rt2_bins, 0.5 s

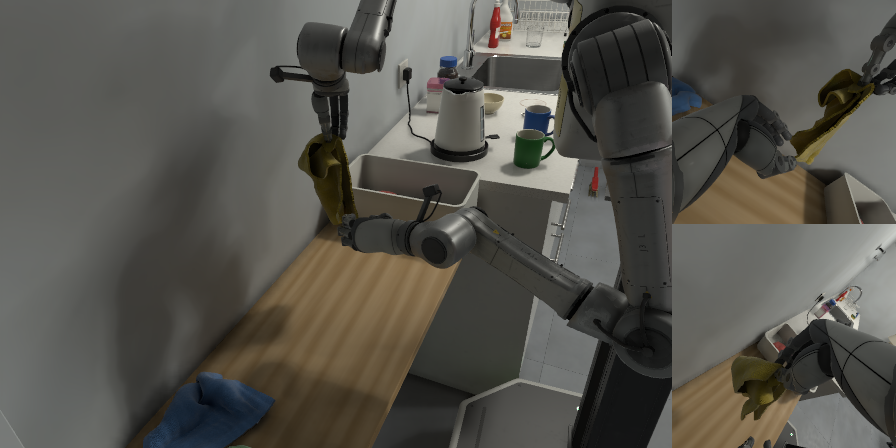R 560 101 393, -1 0 -100, 29 -96 0, 0, tips 18 47 132, 26 64 136, 6 61 135, -11 56 131. L 468 164 240, 48 -80 -37, -86 -52 0, 26, tips 15 -30 134, 25 -72 135, 6 -72 136, -11 -72 131. Camera 139 1014 818, 35 -77 -54, -92 -38 -6

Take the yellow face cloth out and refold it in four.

0 128 128 128 128 128 128 255 128 128 128 128 128 128 128 128 128 128 128 128 147 103 116 126 126 133 191 128 128 128 128 128 128 128 128 128 128 128 128
